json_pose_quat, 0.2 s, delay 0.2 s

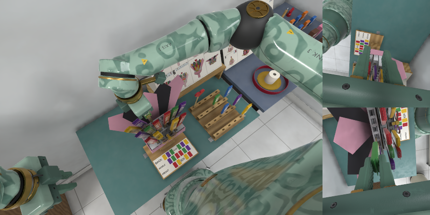R 429 42 409, 1 -12 -99, -100 -1 -1, 12. L 359 313 437, 1 -18 -98, 100 -1 1, 22. Base. Camera 190 105 905, 38 -21 -90, -58 -82 -5
{"right": {"position": [0.429, 0.042, 0.409], "rotation": [0.040, 0.708, -0.704, 0.045], "gripper": 0.012}, "left": {"position": [0.359, 0.313, 0.437], "rotation": [0.070, 0.708, 0.700, -0.060], "gripper": 0.022}, "base": [0.000, 0.000, 0.000]}

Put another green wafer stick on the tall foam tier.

{"right": {"position": [0.429, 0.040, 0.391], "rotation": [0.041, 0.705, -0.707, 0.045], "gripper": 0.010}, "left": {"position": [0.359, 0.312, 0.437]}}
